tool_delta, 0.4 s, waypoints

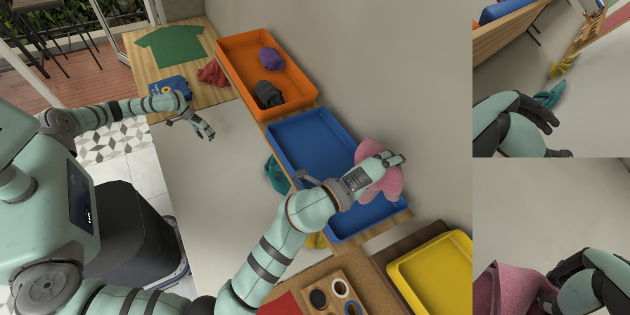R 309 388 214, 85 36 37, 33 -93 14, 5, tips 15 35 102, 18 53 106, 4 52 106. L -125 793 565, 20 96 -18, -90 25 36, 30, tips 12 -18 104, 18 -61 105, 3 -61 105. Base. Camera 1696, 1 86 51, 100 -1 0

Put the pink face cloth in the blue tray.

R497501545497499501495t500513494i498485495m500492496 L499501500500500500501t500500500i500501500m500500500 B500500500
